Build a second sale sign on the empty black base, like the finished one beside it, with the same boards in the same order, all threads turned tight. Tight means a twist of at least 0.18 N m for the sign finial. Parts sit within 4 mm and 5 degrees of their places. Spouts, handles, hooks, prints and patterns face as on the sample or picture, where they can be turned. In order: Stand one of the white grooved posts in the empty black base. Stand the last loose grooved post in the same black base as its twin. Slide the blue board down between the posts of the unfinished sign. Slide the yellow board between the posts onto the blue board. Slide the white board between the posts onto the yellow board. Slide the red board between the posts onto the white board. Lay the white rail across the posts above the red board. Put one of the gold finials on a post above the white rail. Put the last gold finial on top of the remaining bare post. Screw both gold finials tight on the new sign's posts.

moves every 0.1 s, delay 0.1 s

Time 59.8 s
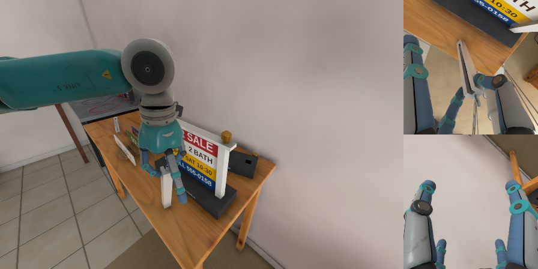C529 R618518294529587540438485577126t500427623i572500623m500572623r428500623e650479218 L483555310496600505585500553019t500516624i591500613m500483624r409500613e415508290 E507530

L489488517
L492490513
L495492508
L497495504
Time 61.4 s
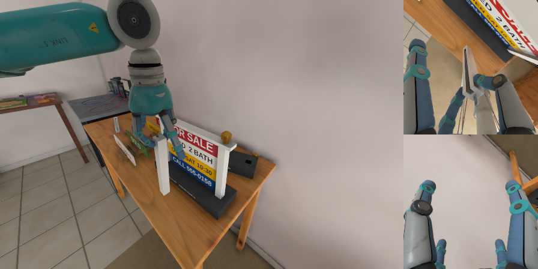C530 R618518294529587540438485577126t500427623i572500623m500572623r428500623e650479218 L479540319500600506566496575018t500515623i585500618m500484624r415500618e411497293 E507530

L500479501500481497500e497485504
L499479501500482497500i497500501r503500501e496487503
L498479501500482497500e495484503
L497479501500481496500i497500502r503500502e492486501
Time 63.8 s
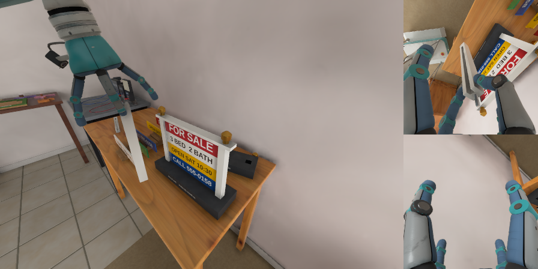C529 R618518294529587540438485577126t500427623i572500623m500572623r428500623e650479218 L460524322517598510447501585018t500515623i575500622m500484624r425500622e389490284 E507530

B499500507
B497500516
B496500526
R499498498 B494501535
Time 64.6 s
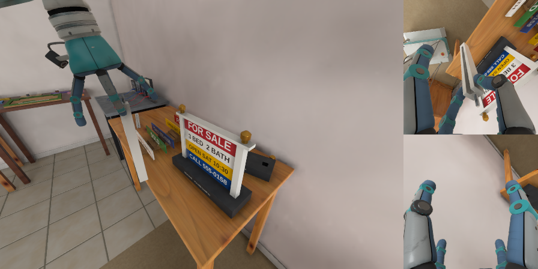C529 R618518294529587540438485577126t500427623i572500623m500572623r428500623e650480218 L460524322517598510447501585017t500515623i575500622m500484624r425500622e389490284 E507530

R499499500 B489506574
R499499501500499500500 L499499499 B488508581
B487509589
B486511595
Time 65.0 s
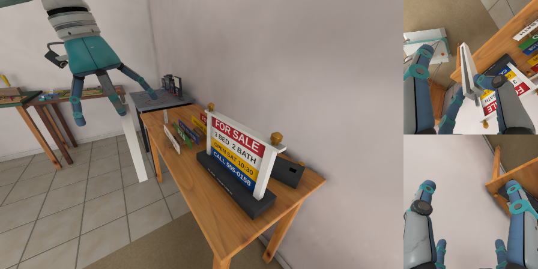C529 R618518295528587540437485577126t500427623i572500623m500572623r428500623e649480218 L460524322517598510447501585017t500515623i575500622m500484624r425500622e388490284 E507530

B486513600
R500499500 L500498500501499500500 B485515604
B485517605
L500499500500500500500 B484519607
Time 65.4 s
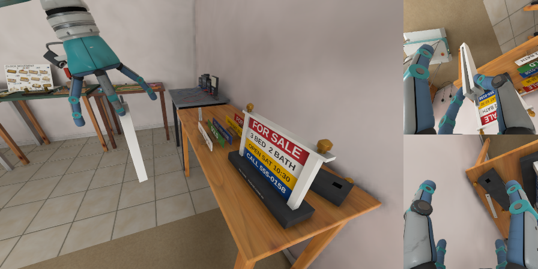C529 R618518295528587540437485576126t500427623i572500623m500572623r428500623e650480218 L460524322517598511447500585017t500515623i575500622m500484624r425500622e388490284 E507530

B484521607
R500499500 L500499500 B485523605
B485525605
R499499501 B485527596
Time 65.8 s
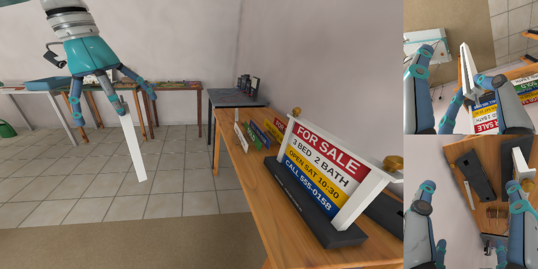C529 R618518295528587540437485576126t500427623i572500623m500572623r428500623e649480219 L460524322517598511447500585017t500515623i575500622m500484624r425500622e388490284 E507530

B485530592
B486532587
B487534581
R500499500 B489536577
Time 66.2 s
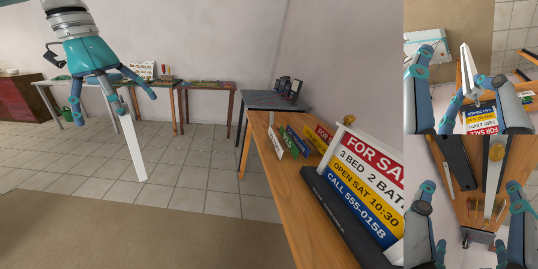C529 R617518295528587540437485576126t500427623i572500623m500572623r428500623e649480221 L460524322517598511447500585017t500515623i575500622m500484624r425500622e387490281 E507530

B491537570
R500499499 B493539559
L501499500 B495540549
B498541544
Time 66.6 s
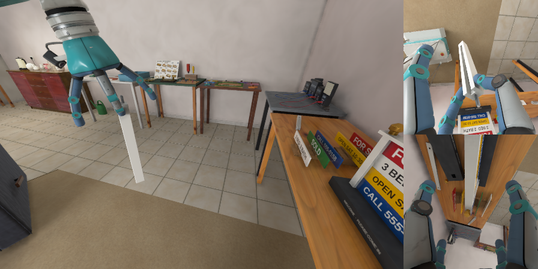C530 R617518295528587540437485576126t500427623i572500623m500572623r428500623e649480219 L460524322517598511447500585017t500515623i575500622m500484624r425500622e388490282 E507530

R500498498 B501542535
R500499500 B506543520
R501500501500501500500 L501499502 B514544506
B526543488
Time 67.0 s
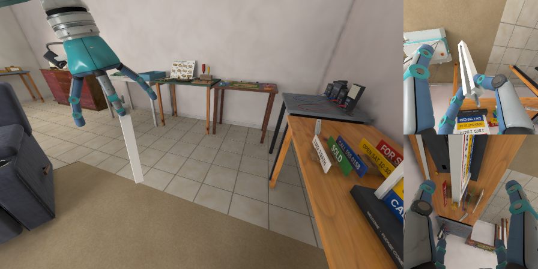C529 R618517295528587540437485576126t500427623i572500623m500572623r428500623e650480219 L460524322517598511447500585017t500515623i575500622m500484624r425500622e388490285 E507530

R502500500 L503499502 B536543478
B544542477
L500499501500501500500 B553541477
B560540476
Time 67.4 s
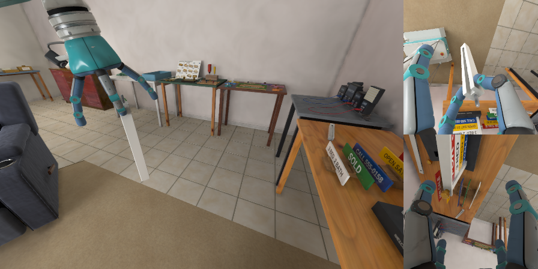C529 R618518294529587540438485577126t500427623i572500623m500572623r428500623e649479218 L460524322517598511447500585017t500515623i575500622m500484624r425500622e389490285 E507530

B566539476
B570537476
B572536475
B572535475
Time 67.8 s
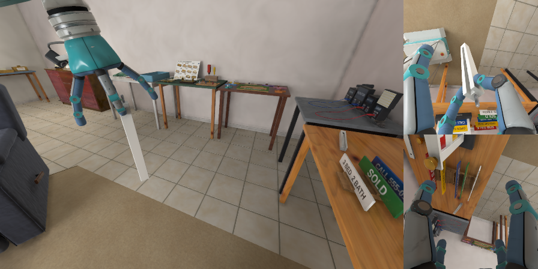C529 R618518294529587540438485577126t500427623i572500623m500572623r428500623e650479218 L460524322517598511447500585017t500515623i575500622m500484624r425500622e389490284 E507530

L500499499 B571534475
B568532474
B563531474
B556531474
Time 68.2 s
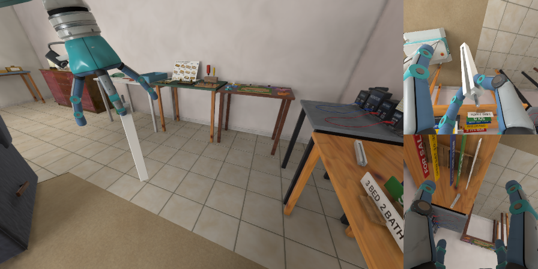C530 R618518294529587540438485577126t500427623i572500623m500572623r428500623e650479217 L460524322517598510447500585017t500515623i575500622m500484624r425500622e389490284 E507530

B547530474
B538529473
B528529473
B517529473
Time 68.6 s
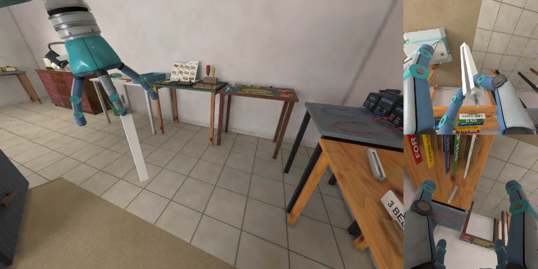C530 R618518294529587540438485577126t500427623i572500623m500572623r428500623e650479217 L460524322517598510447500585017t500515623i575500622m500484624r425500622e389490284 E507530

B510529471
B509528473
B513527476
B517526464
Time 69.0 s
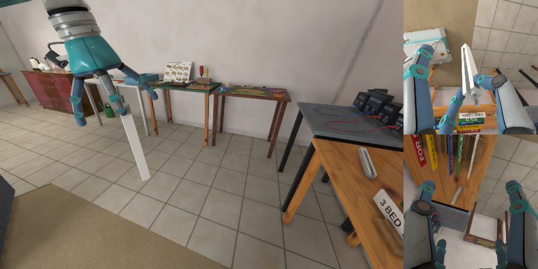C529 R618518294529587540438485577126t500427623i572500623m500572623r428500623e650479218 L460524322517598511447500585017t500515623i575500622m500484624r425500622e389490285 E507530

R500500503 B520526447
R502499499 L502499500 B524524432
R502498496 L502497497 B527522424
B530520418
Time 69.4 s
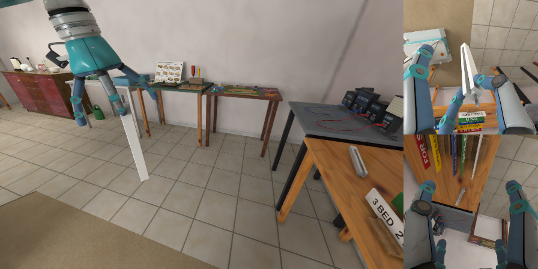C529 R618517294529587540438485577126t500427623i572500623m500572623r428500623e650479216 L461524322518598511447500585017t500515623i575500622m500484624r425500622e390491288 E507530

R500500501 B533518409
L501499501 B536517401
B538514397
L501499500 B539511395
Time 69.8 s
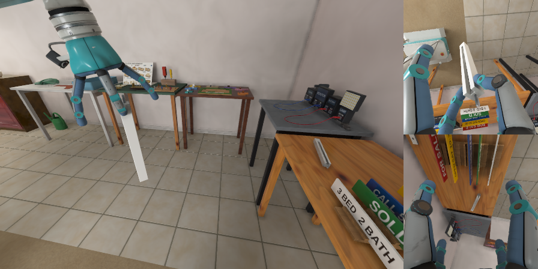C529 R618518294529587540438485577126t500427623i572500623m500572623r428500623e650479217 L461524322517598511447500585017t500515623i575500622m500484624r425500622e389490285 E507530

R501499500 B540508392
B541506389
B541502388
R501500500 B540499390
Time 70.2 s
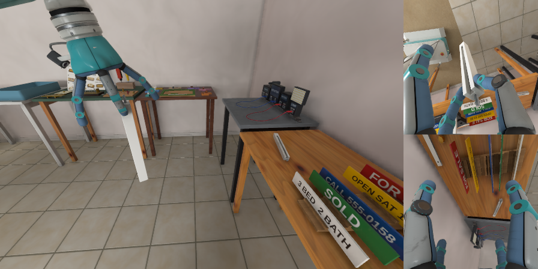C529 R618517294529587540438485577126t500427623i572500623m500572623r428500623e650479213 L461524322517598511447500585017t500515623i575500622m500484624r425500622e392490291 E507530

B540496398
B540493410
B539490421
R500499501 B538488433
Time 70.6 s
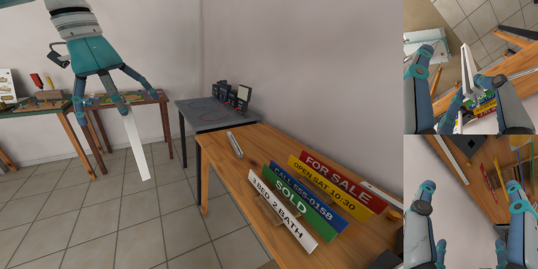C529 R619518294529587540438485577126t500427623i572500623m500572623r428500623e650479213 L461524322517598511447500585017t500515623i575500622m500484624r425500622e392490291 E507530

B536486447
B533484456
R500499500 B530482461
B528481468
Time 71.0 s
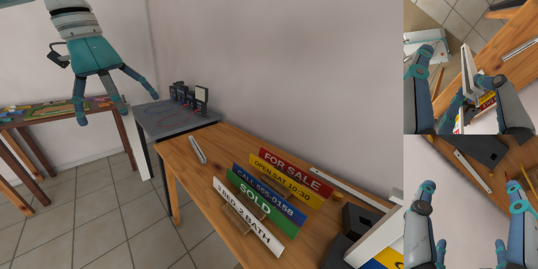C530 R618518294529587540438485577126t500427623i572500623m500572623r428500623e650479217 L461524322517598510447500585017t500515623i575500622m500484624r425500622e389490284 E507530

B526479473
B522478479
R499499500 L499498499 B518477487
R499498499 B514476495
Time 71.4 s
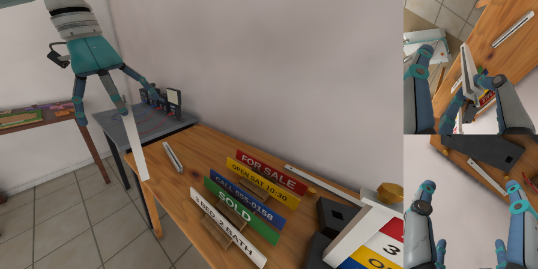C530 R619518294529587540438485577126t500427623i572500623m500572623r428500623e650479217 L461524322517598510447500585017t500515623i575500622m500484624r425500622e389490284 E507530

L499498497 B509475504
B505474512
R499498498
hold
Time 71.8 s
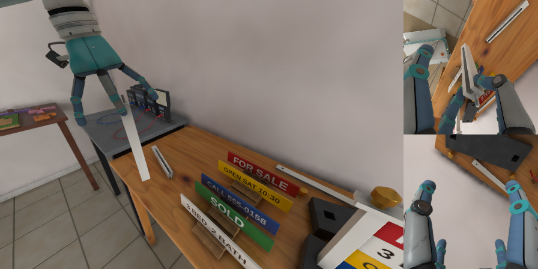C530 R618518294529587540438485577126t500427623i572500623m500572623r428500623e650479217 L461524322517598510447500585017t500515623i575500622m500484624r425500622e389490284 E507530

hold
hold
hold
hold
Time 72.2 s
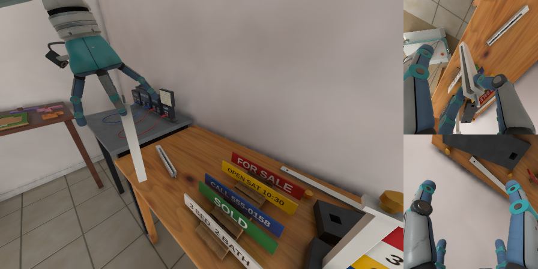C529 R618518294529587540438485577126t500427623i572500623m500572623r428500623e650479218 L461524322517598511447500585017t500515623i575500622m500484624r425500622e389490284 E507530

hold
B500500500 E492502
E468508
E435516
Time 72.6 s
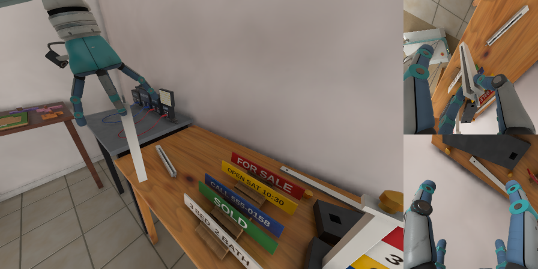C530 R618518295528587540437485576126t500427623i572500623m500572623r428500623e650479219 L460524322517598511447500585017t500515623i575500622m500484624r425500622e388490284 E507530

E403524
R501498497 E384529
E382529
L501499500 E399525
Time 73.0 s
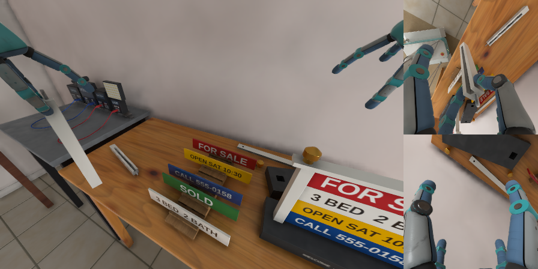C534 R587515330513587547415485551126t500427623i572500623m500572623r428500623e643477268 L430522302513598516421500562017t500515623i575500622m500484624r425500622e375488242 E487535

E431517
hold
hold
hold
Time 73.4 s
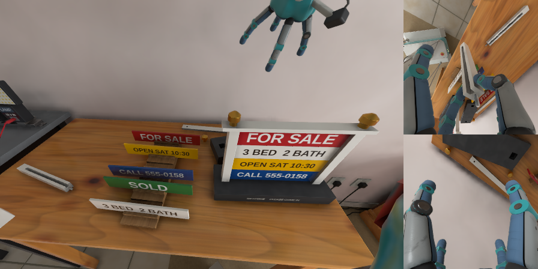C540 R546513353496587549403485518126t500427623i572500623m500572623r428500623e619474315 L408520272506598519405500531017t500515623i575500622m500484624r425500622e377486197 E467540

R500499499
L500498499
hold
R500499500
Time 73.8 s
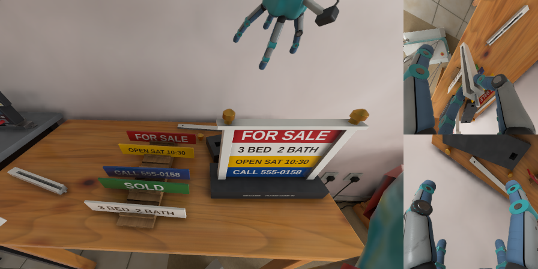C540 R543513354495587549403485517126t500427623i572500623m500572623r428500623e618475317 L407520270506598519404500529017t500515623i575500622m500484624r425500622e378486195 E466540

R502502500
R506506501499499498500
R514514502498497497500
R521523503497496496500
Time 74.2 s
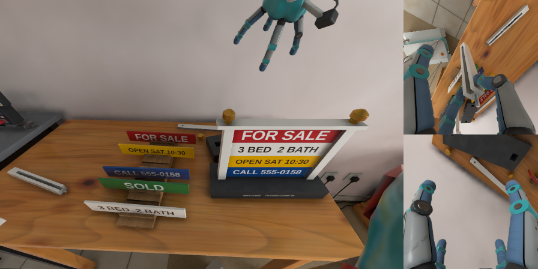C540 R544515354496587549402486516126t500427623i572500623m500572623r428500623e618475316 L407520270506598519404500529017t500515623i575500622m500484624r425500622e378486195 E466540

R528529505496495494500
R531534507495495493500
R533536508494494493500 L500499499
R534537509494494493500
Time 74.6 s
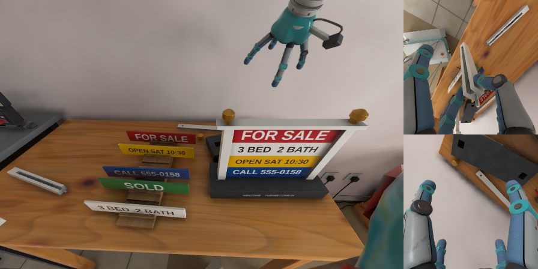C540 R555527356500590543401495510126t500427623i572500623m500572623r428500623e624472311 L407519270506598519404500529017t500515623i575500622m500484624r425500622e378486195 E466540

R534536509494494494500
R534536509494494494500
R533536509494494494500
R533536509494494494500
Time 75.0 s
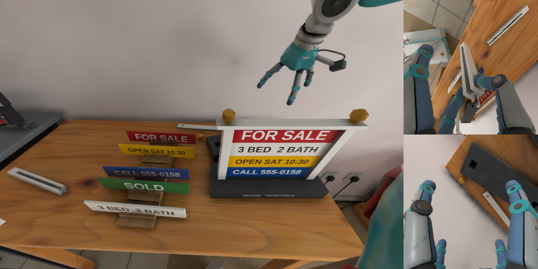C540 R570544361505594535400505501126t500427623i572500623m500572623r428500623e628472307 L407520270506598519404500529017t500515623i575500622m500484624r425500622e378486195 E466540

R533536508494494494500
R533537506494494494500
R533538505494493494500
R532538505494493494500
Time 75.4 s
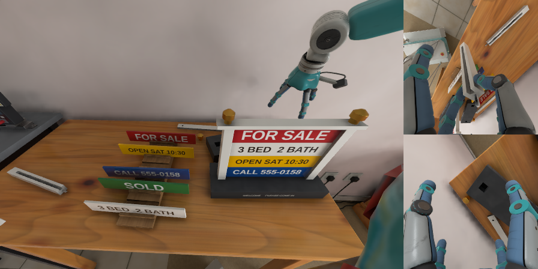C540 R584561364510596526401513490126t500427623i572500623m500572623r428500623e628478306 L407520270506598519404500529017t500515623i575500622m500484624r425500622e378486195 E466540

R529536505494494495500
R525532504495495496500
R519524502496496497500
R512515501498497498500
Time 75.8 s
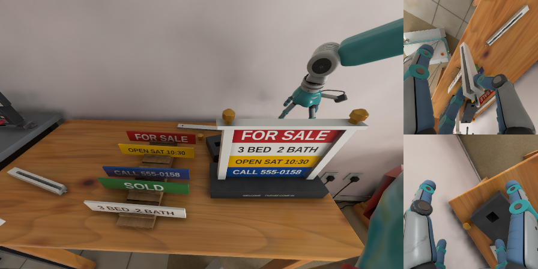C540 R596577366515597519404519480126t500427623i572500623m500572623r428500623e626487306 L407520270506598519404500529017t500515623i575500622m500484624r425500622e378486195 E466540

R505508500499499499500
hold
R500499500
hold
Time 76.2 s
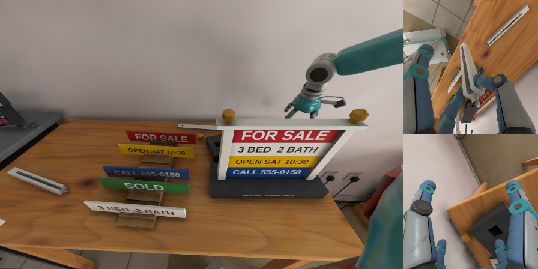C540 R599582366517597517405520477126t500427623i572500623m500572623r428500623e625490306 L407520270506598519404500529017t500515623i575500622m500484624r425500622e378486195 E466540

hold
hold
R500505500
R499511501500500499500
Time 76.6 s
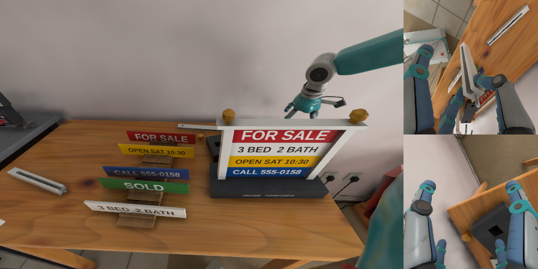C540 R599582367517597517405520477126t500427623i572500623m500572623r428500623e625490306 L407520270506598519404500529017t500515623i575500622m500484624r425500622e378486195 E466540

R500515501
R501515502
R502514502
R502511500
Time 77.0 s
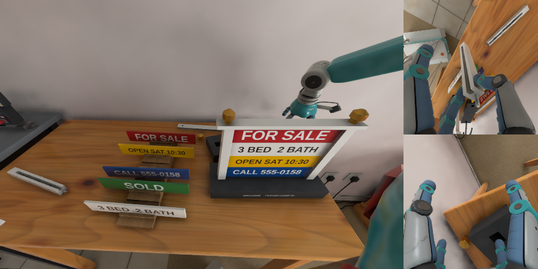C540 R599589368517597517405521477126t500427623i572500623m500572623r428500623e621496307 L407520270506598519404500529017t500515623i575500622m500484624r425500622e378486195 E466540

R502507497501501500500
R503503494501502500500
R503500493500502500500
R502499493500502500500
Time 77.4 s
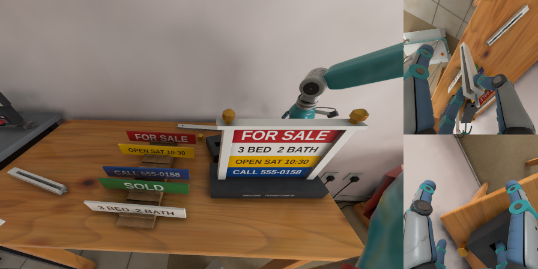C540 R600592367518597517405521479126t500427623i572500623m500572623r428500623e621498306 L407520270506598519404500529017t500515623i575500622m500484624r425500622e378486195 E466540

R502499493500502500500
R502499493
R502499494499500500500
hold
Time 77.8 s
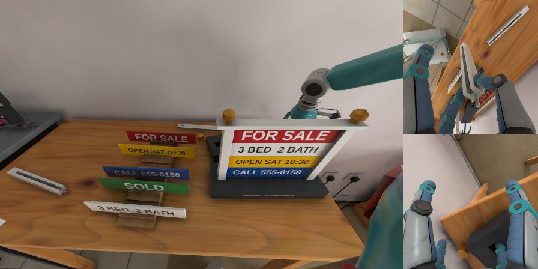C540 R600592365518597517404521482126t500427623i572500623m500573623r428500623e623497305 L407520270506598519404500529017t500515623i575500622m500484624r425500622e378486195 E466540

hold
hold
R501499494500501500500
R501499491500502500500
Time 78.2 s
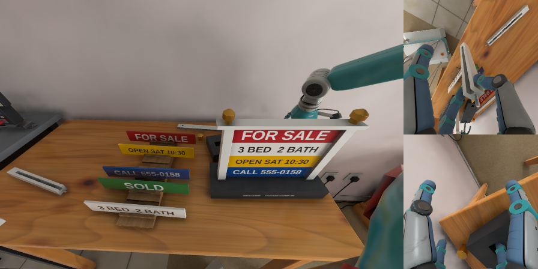C540 R601592364518597516404521482126t500427623i572500623m500573623r428500623e623497305 L407520270506598519404500529017t500515623i575500622m500484624r425500622e378486195 E466540

R502499487499503500500
R503499483499504500500
R503499480499504500500
R503499479499504500500
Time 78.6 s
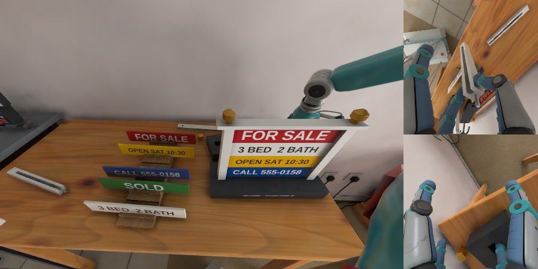C540 R601592360519597515403521489126t500427623i572500623m500572623r428500623e625495303 L407520270506598519404500529017t500515623i575500622m500484624r425500622e378486194 E466540

R503499479499504500500
R502500479499504500500
R502499480499504500500m500501499
R501499479499504500500
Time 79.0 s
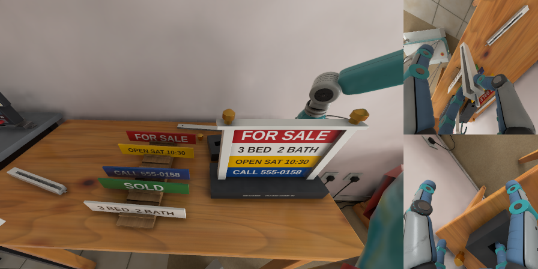C540 R602592354520597514402521497126t500427623i572500623m500572623r428500623e627494301 L407520270506598519404500529017t500515623i575500622m500484624r425500622e378486194 E466540

R501499479499504500500m500502499
R500498481499503500500
R499493488
R498488495499498500500
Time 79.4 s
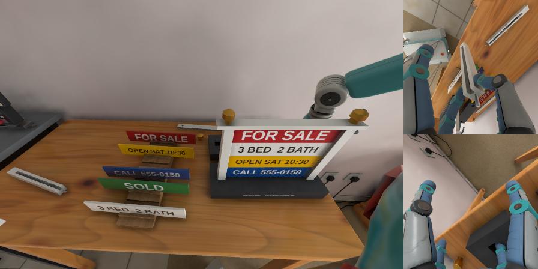C540 R602592347522597512402521505126t500427623i572500623m500573623r428500623e630493299 L407520270506598519404500529017t500515623i575500622m500484624r425500622e378486195 E466540

R497484498m500501500
R497484498
R498490500
R499496500m500499501
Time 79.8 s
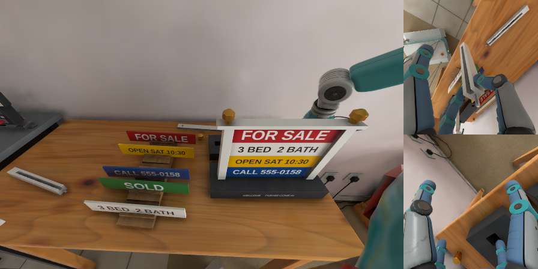C540 R601586346522597512402521503126t500427623i572500623m500574623r428500623e631489300 L407520270506598519404500529017t500515623i575500622m500484624r425500622e378486195 E466540

hold
Rm500499500
R500499500500499500500t500504500i496500500m500495500r504500500
R499498503501497500500t500512500i488500500m500488500r512500500
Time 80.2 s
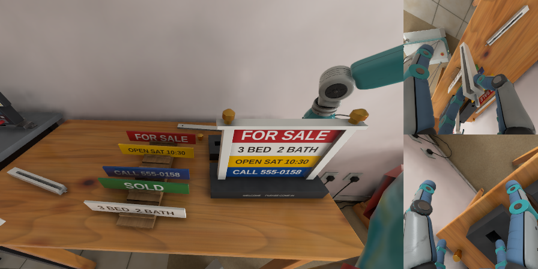C540 R601585346521597511402521503126t500427623i572500623m500573623r428500623e631488300 L407520270506598519404500529017t500515623i575500622m500484624r425500622e378486195 E466540

R496496507501496501500t500512500m500489500
R494495511500494501500t500510499i490500499m500490499r510500499
R493494515500491501500t500506499i490500499m500490499r510500499
R492494516500490500500t500505500i489500500m500489500r511500500
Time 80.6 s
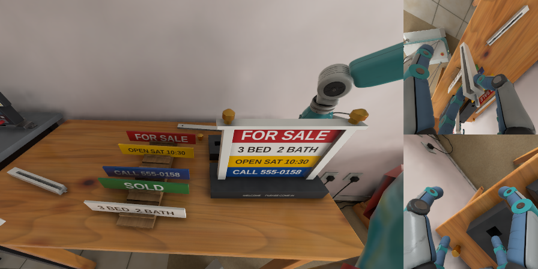C540 R599584349520597513402520497106t500441623i560500623m500560624r440500623e630488301 L407520270506598519404500529017t500515623i575500622m500484624r425500622e378486195 E466540

R491495515501491500500t500505500i488500500m500488500r512500500
R492496514501491501500t500506500i488500500m500488500r512500500
R492497515500490501500t500507500i488500500m500488500r512500500
R492498515500491501500t500508500i488500500m500488500r512500500
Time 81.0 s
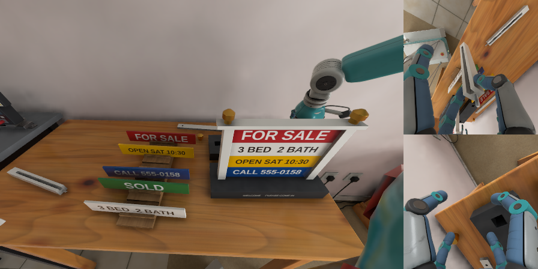C540 R595583356516597517404520481083t500449623i544500623m500545623r456500623e627489304 L407520270506598519404500529017t500515623i575500622m500484624r425500622e378486195 E466540

R492498515501491500500t500509500i488500500m500488500r512500500
R493499514501491500500t500509500i488500500m500488500r512500500
R493500514500491501500t500512500i493500500m500490500r507500500
R493500514500492501500t500512500i495500500m500495500r505500500
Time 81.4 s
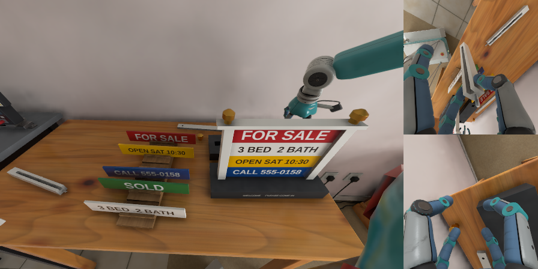C540 R592583362514597519407519470061t500458623i532500623m500533623r468500623e625491306 L407520270506598519404500529017t500515623i575500622m500484624r425500622e378486195 E466540

R493501514501492500500t500512500i496500500m500496500r504500500
R493502513501492500500t500503499i492500498m500492498r508500498
R493502513500492501500t500513495i476500490m500477490r524500490
R493502513500492501500t500503500i496500499m500496499r504500499
